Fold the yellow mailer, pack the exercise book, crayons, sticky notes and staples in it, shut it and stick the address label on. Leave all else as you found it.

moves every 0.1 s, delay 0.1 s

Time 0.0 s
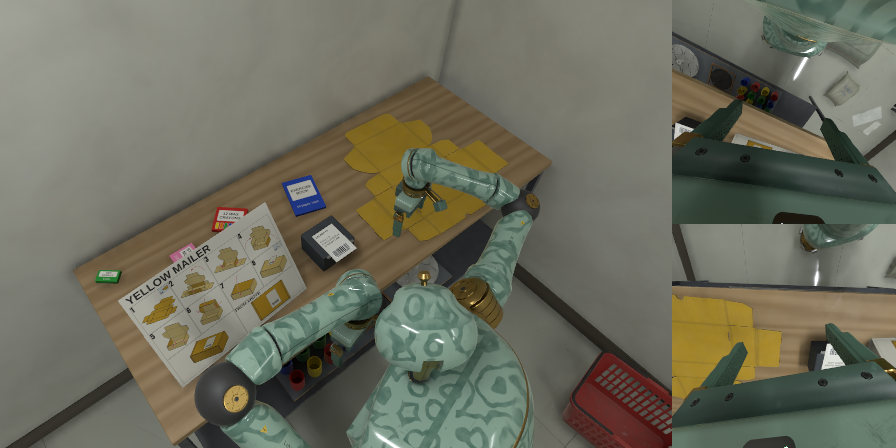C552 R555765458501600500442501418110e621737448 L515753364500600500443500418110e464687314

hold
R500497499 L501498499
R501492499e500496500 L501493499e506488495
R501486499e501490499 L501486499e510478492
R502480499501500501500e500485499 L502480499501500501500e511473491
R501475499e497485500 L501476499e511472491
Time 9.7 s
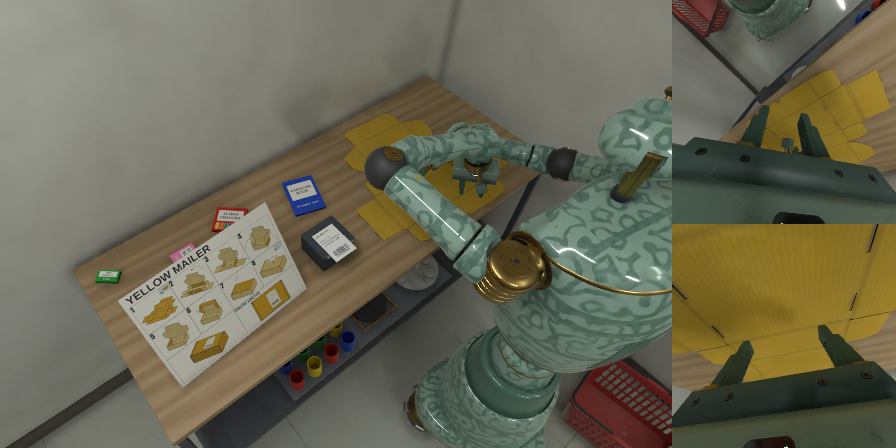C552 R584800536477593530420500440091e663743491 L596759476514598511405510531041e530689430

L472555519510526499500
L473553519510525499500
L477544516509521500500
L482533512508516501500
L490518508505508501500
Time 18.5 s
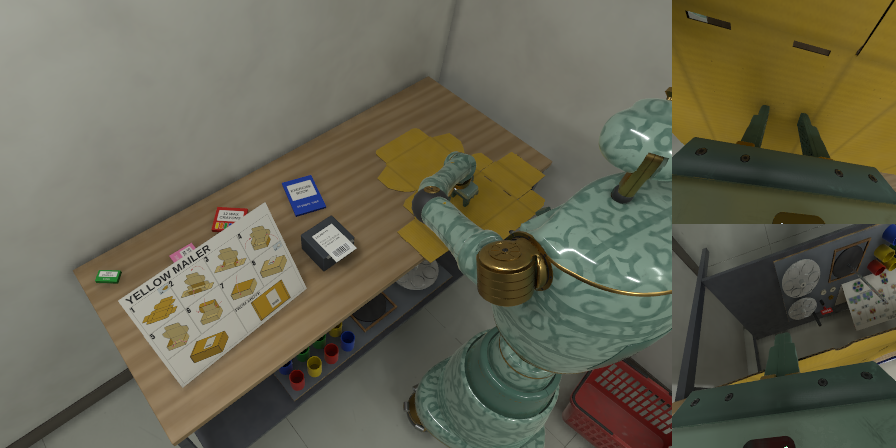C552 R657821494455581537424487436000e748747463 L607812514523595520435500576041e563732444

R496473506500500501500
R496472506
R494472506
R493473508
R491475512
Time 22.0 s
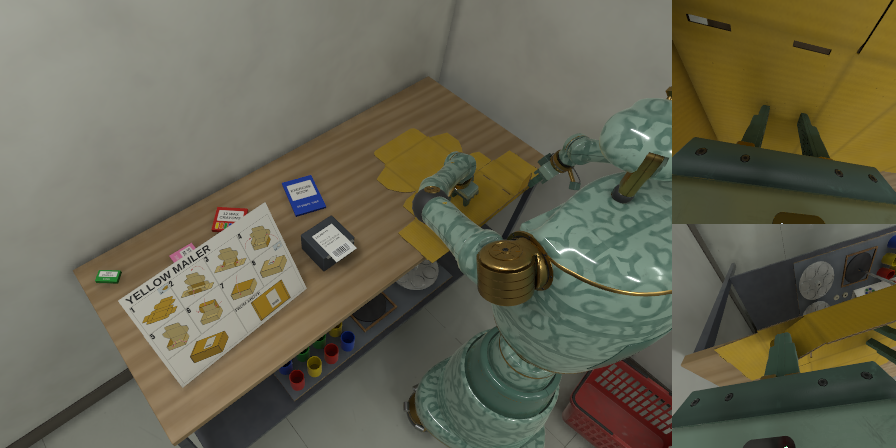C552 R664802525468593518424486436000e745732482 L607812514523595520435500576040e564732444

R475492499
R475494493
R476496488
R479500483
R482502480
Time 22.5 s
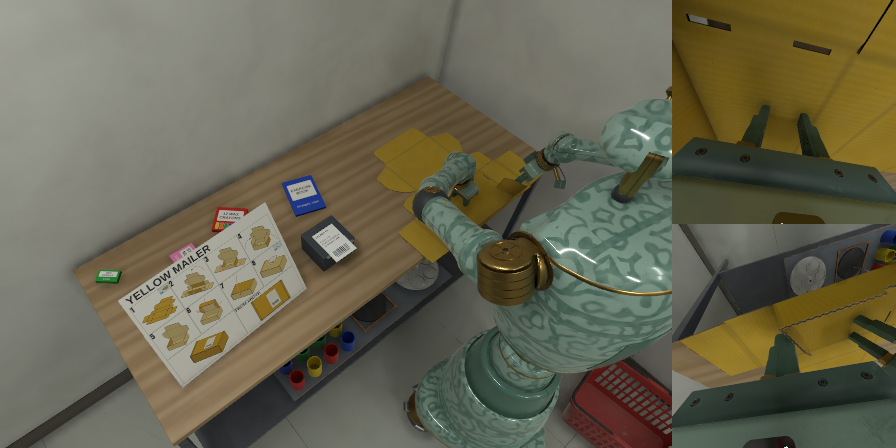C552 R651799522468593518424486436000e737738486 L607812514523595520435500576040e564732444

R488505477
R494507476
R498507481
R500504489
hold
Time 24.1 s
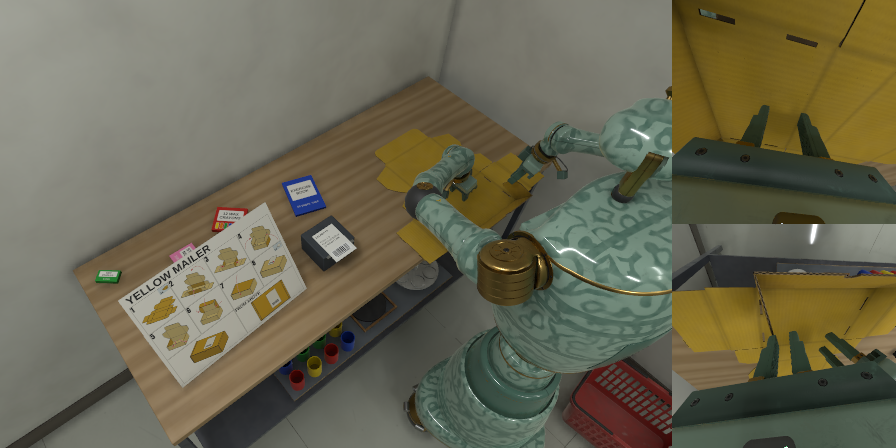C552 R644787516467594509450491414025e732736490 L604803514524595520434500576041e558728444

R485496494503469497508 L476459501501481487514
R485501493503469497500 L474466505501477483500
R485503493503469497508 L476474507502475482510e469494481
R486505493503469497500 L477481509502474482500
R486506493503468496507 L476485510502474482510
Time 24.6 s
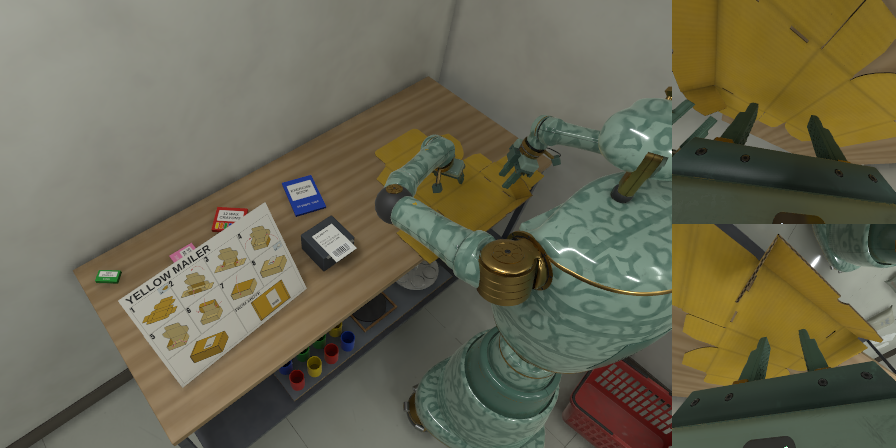C552 R636787513471595496505497400041e723737495 L592785516536586536413518546070e539721436

R485509492503469496500 L473488509502475483500
R484512491503470497507 L471492509502475483510
R483517490503471497500 L468498509502475483500
R482522488503475497500 L466504509502474482509
R484527489502485498500 L463511510502474482500
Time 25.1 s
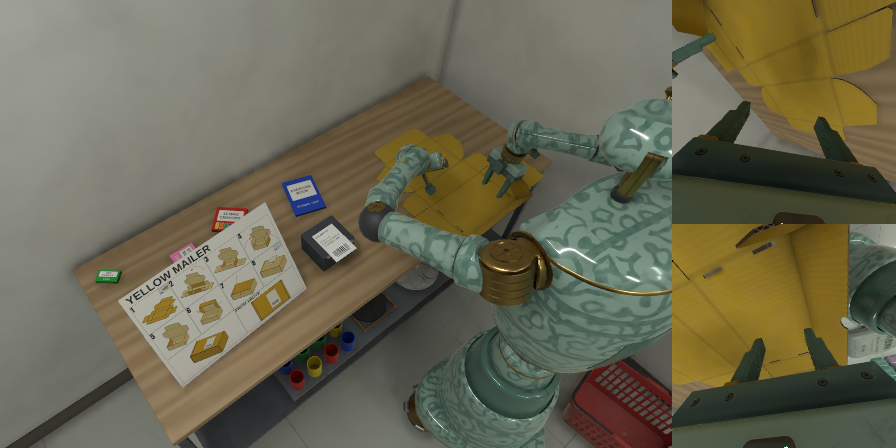C552 R627794508482597487558500418055e709741498 L576781521539572557411545504099e530724425

R489530492 L462516509502475483506
R494532494 L466518508503478486500
R496530496 L473517507502482488500
R497519498 L483511504501489493500
R499506499 L494504501
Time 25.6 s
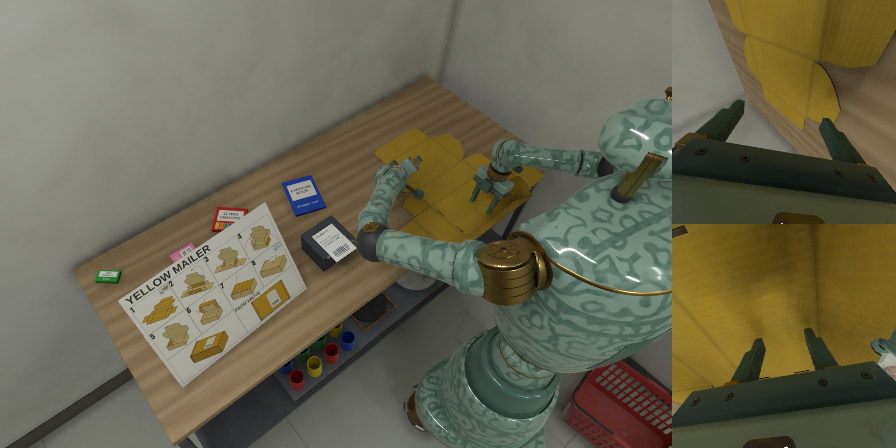C552 R623810504484598486565500424055e701748494 L559790525530560574431568474105e529733417

hold
hold
hold
R500500500
R500502499
R499505498
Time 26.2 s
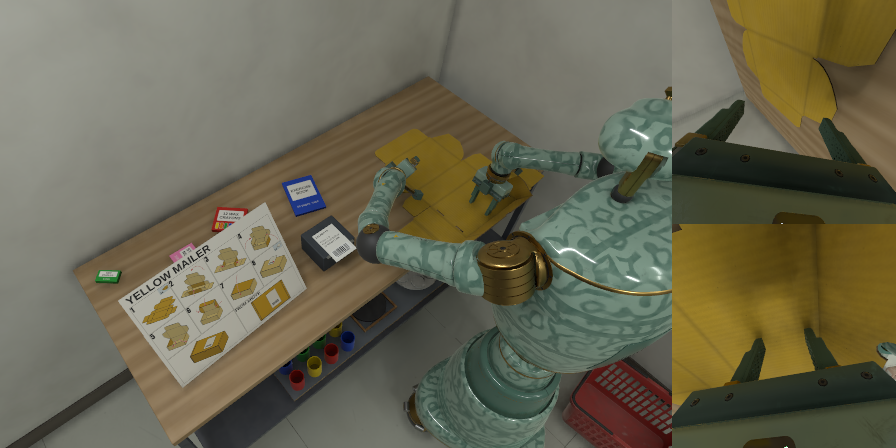C552 R622810504484598487564500424055e701749494 L558790525530559575432568473105e529734416

R498506497
R498507497
R499506497502500502500
R499505497506499505500
R500506497509500508500
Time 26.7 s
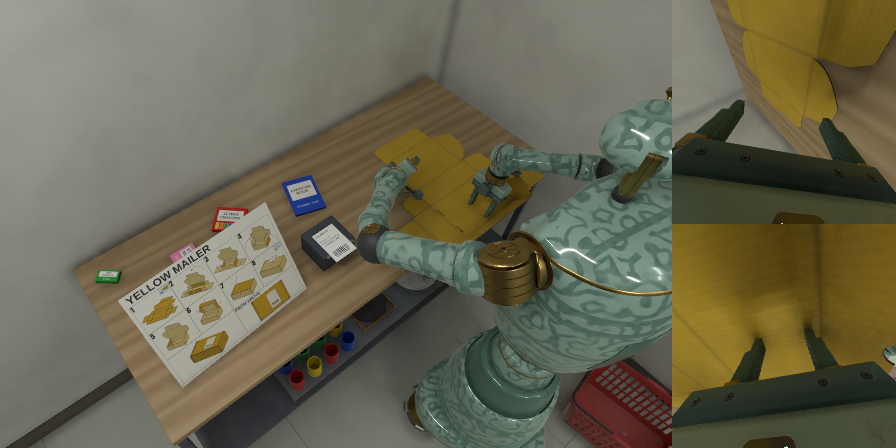C552 R622812504483598488564502424055e701750493 L558790525530559575432568473105e529734417

R500506497512500511500
R500506498513500512500
R500507498514500512500
R499507498512500511500 L501505506502501497500
R499507498510500509500 L503512514506503493500e521525503
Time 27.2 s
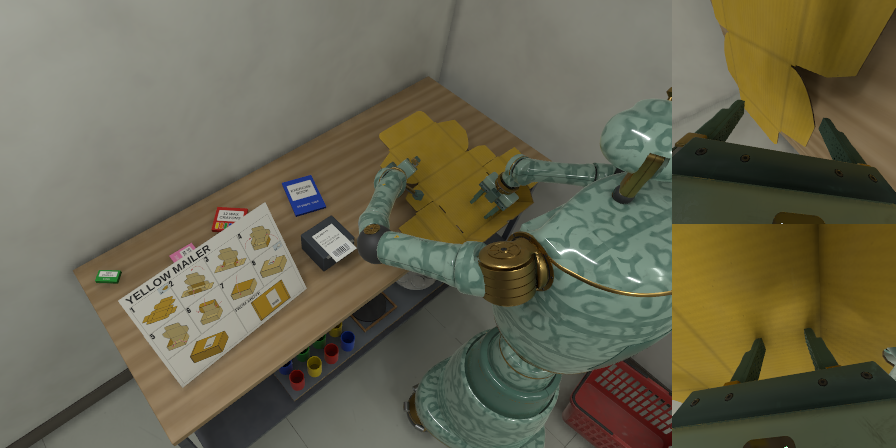C552 R622811503466593509562530428055e712753487 L559790524530559575432568473105e529734417

R499508498507500507500 L505516521509504491500e539542506
R498508499503500504500 L508515524510504490500e550539514
R498509499498500500500 L514508522512504493496
R498511500492500494500 L517493511518503502500
R497512500487501490500e478500509 L517479498523502510495
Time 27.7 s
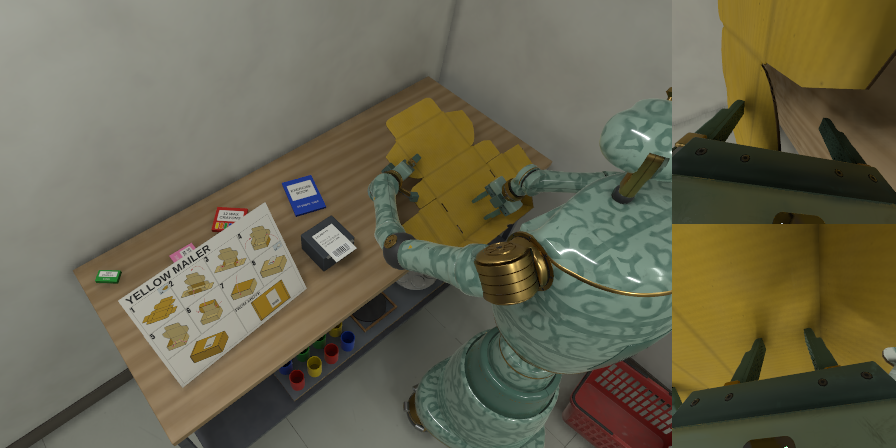C552 R623810503457588519559543432055e717754484 L563796534543542580441580490101e548749422

R497512500485501488500e474500510 L516473488525503514500
R497512500484500489500 L517472484526504514489
R498512500485500489500 L518475481526506513500
R498511499487500490500 L517477479526508512473
R498510499491500494500 L516481479526511511500
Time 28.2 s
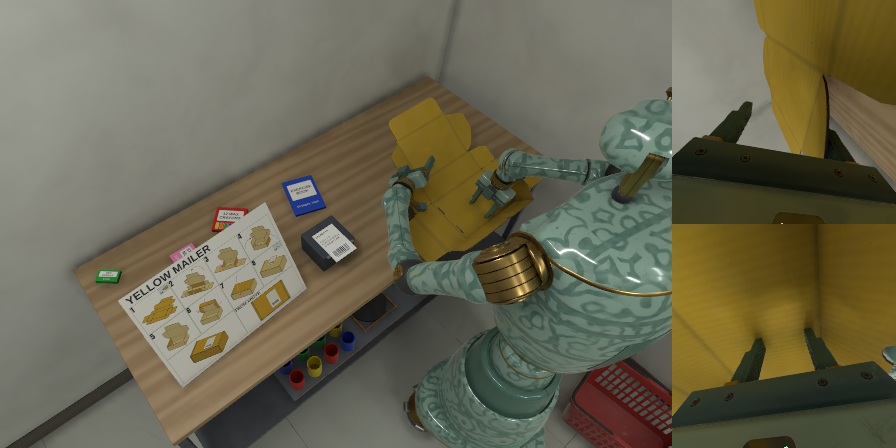C552 R622811503478597495564510424055e704752491 L573784528544513589426561527085e555762409

R499509499496500498500 L515486480525514510470
R499509499 L513489482522516509500
R499509499499500500500 L513493484519516508471
L513496485518515509500
L512499486515512509500
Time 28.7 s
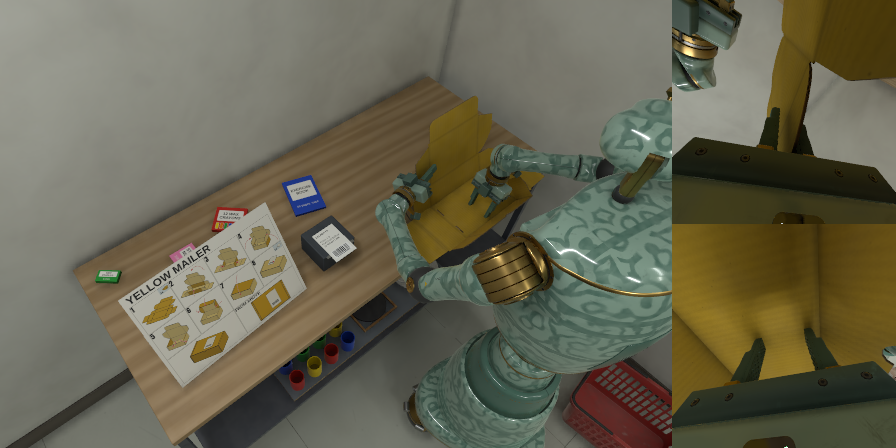C552 R622812503484598487565500424055e700750492 L580777518565487575429528565004e562766409

L508501492508506505500
hold
L501503500500501500500
hold
hold
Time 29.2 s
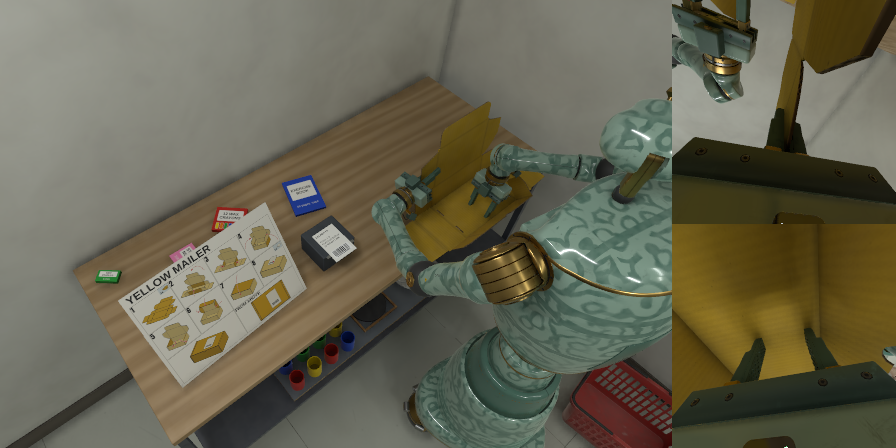C552 R622812503484598487565500424055e700750492 L583776514574483566435511575002e562764412

R498503498
R498497498
R497487499
R498477505500500501491
R502467517501501504500
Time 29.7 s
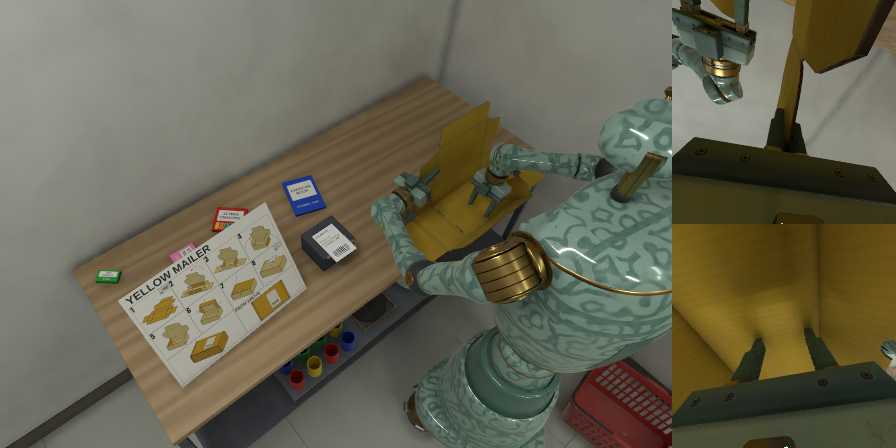C552 R621810503484598486565500424055e700750493 L583776514574483566435511575002e562764412

R507462531501504507477
R518467542501507513500
R528476547502510519486
R536488549503512522500
R540498549504512523493
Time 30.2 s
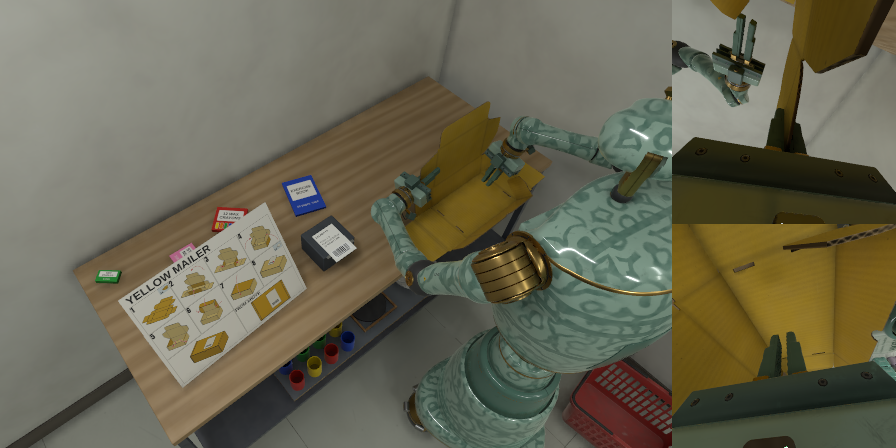C552 R628794520465593491556513418007e713743496 L583776514574483565435512576002e562764412

R541506549504512523500
R540510550503512522500
R536514552503512520500
R529518552504511518500
R508518545503507512500
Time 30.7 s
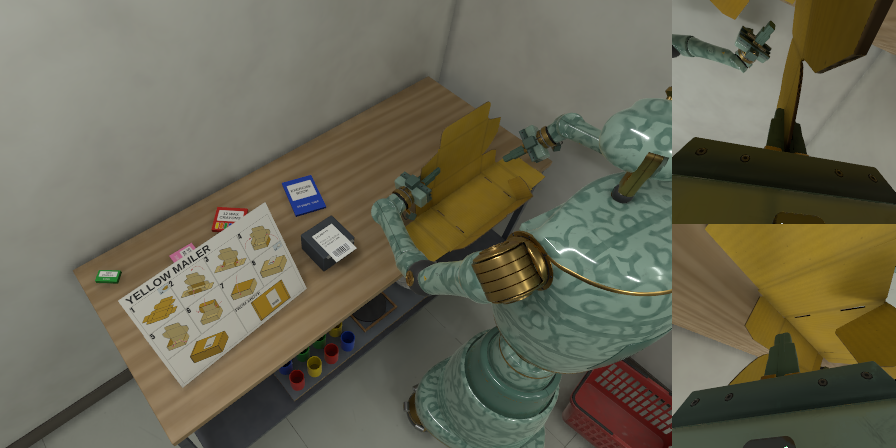C552 R648796547431572507527534410000e728745487 L583776514574483565436512576002e562764412

R487516536501503505500
R473511524
R470508512
R473504498
R479501488500501500500
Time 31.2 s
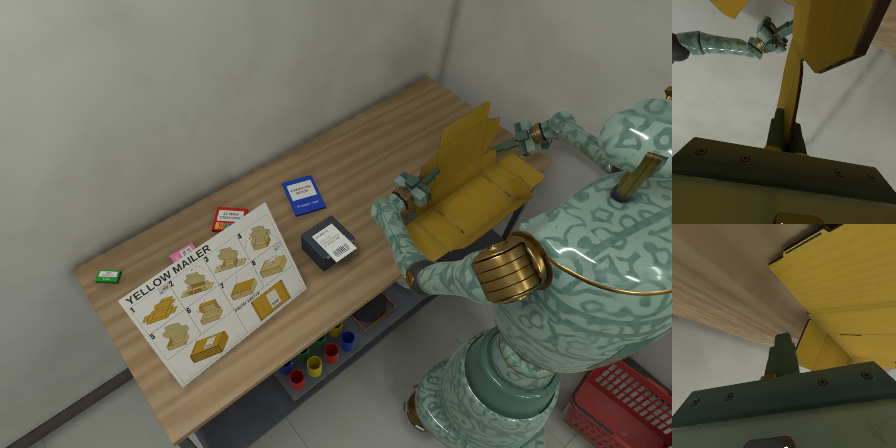C552 R643804564424564512518538409000e709748493 L583776514574483565436512576002e562764412

R494500481
R503497475
R506497472498502499500
R504499471495505497500
R501498472493509494500
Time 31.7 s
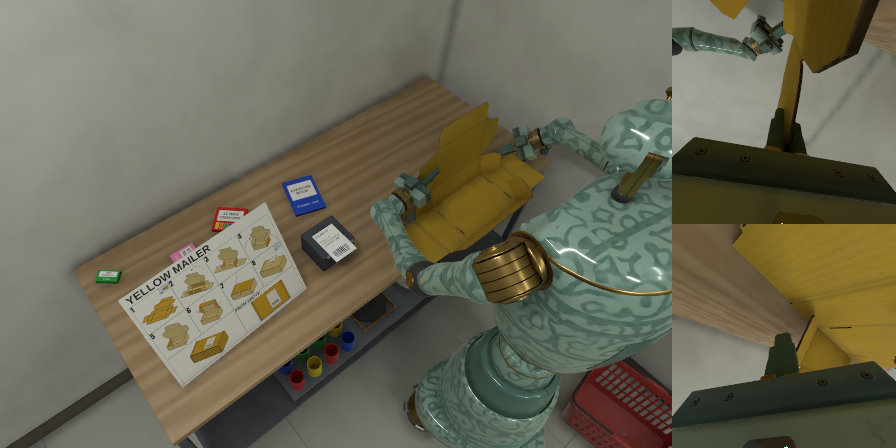C552 R642802555425565515515538409000e719750487 L583776514573483566435512575002e562764411

R497498472490513492500
R493499473488517491500
R490499475487520491500e502498500
R486499478486522490500e492504502
R484499481486523490500
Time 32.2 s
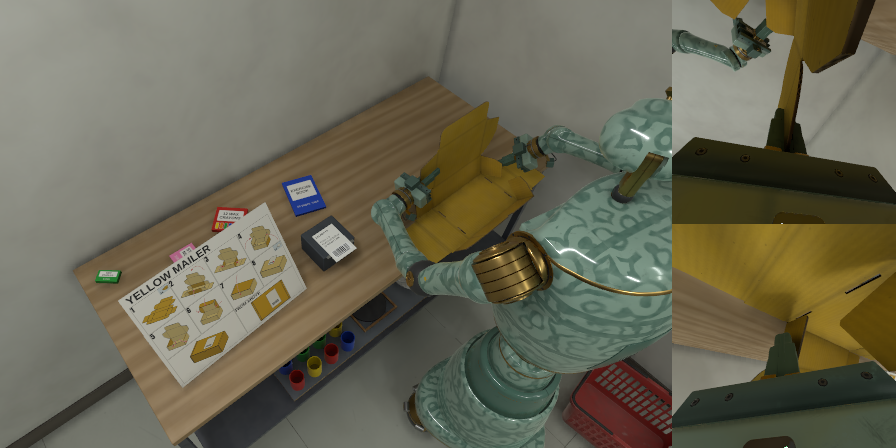C552 R640800542440577520494521402000e728747485 L583776514573483566435512575002e562764412

R481500484487524490500
R479500487487524490500
R478501492488523491500
R478501496489521492500
R478502501493514495500
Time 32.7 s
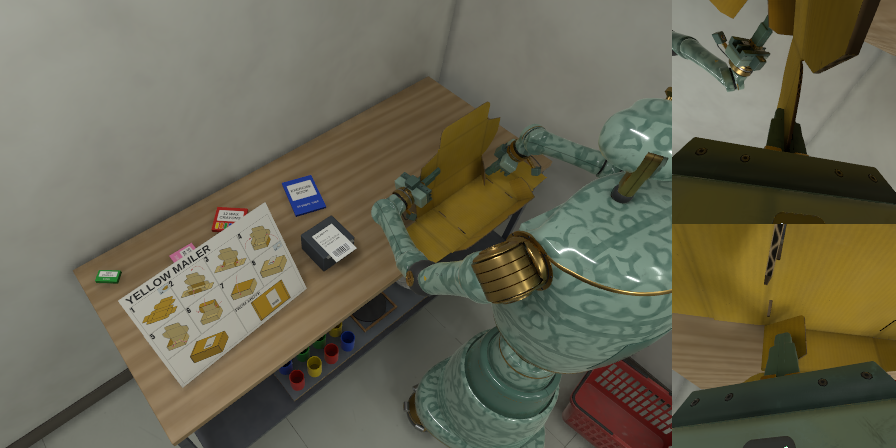C552 R631800535465591521454503411000e714751489 L583776514574483566436512576002e562764412

R480502504497506498500
R488501503
R497499501
R503498500501498501500
R508497499503494502500
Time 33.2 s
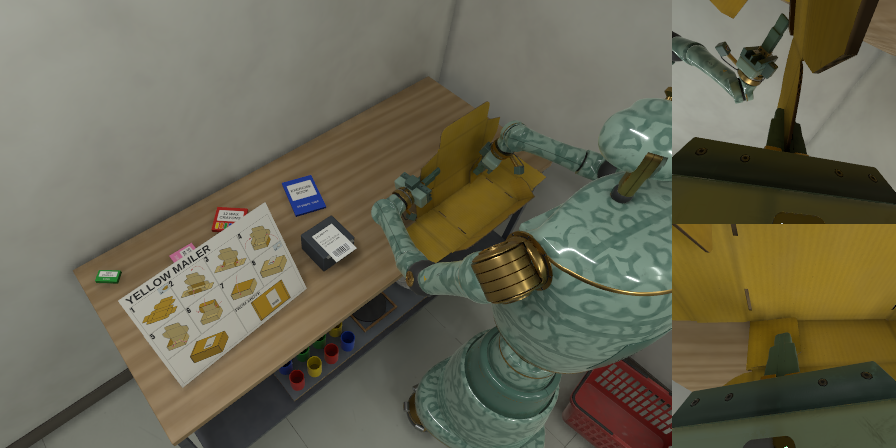C552 R623801535472594519443500418000e702751491 L583776514573483566436512575002e562764412

R520498498506488504500
R532499498508485507500
R538497503503496510500
R537495507496511512500
R532496509491522512500
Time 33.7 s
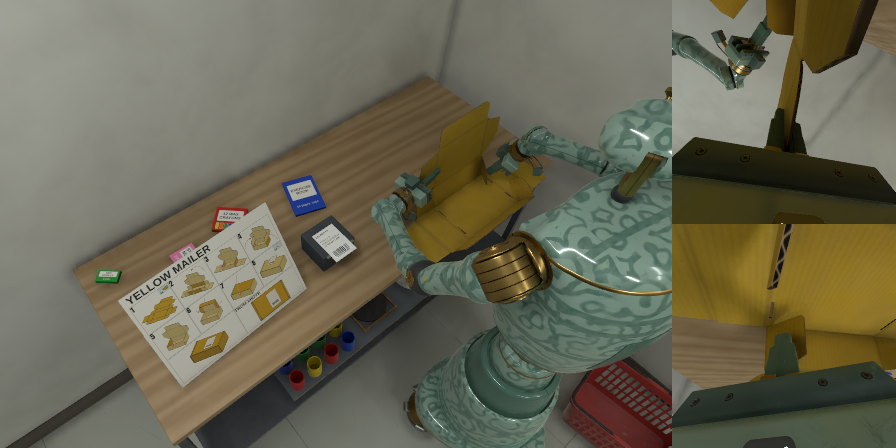C552 R635800536460589522456502410000e719750487 L583776514574483566436512575002e562764412

R528497508488526512500
R527498505488527512500
R529500503488527512510
R531501500488527512508e524496481
R532502498488527512500
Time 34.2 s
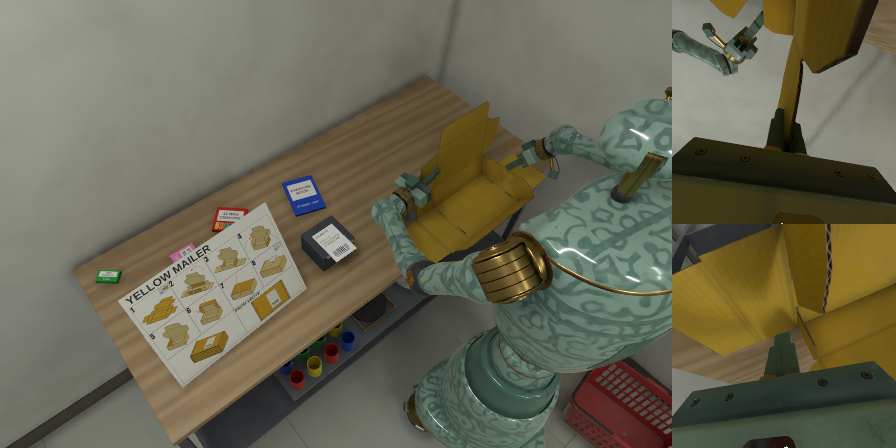C552 R651799539451584526423473442010e734746481 L583776514574483566436512575002e562764412

R532503495488527512506
R532503494489527513513
R531504492489527513500
R529505489488527512504
R527508487488526512500e516498473
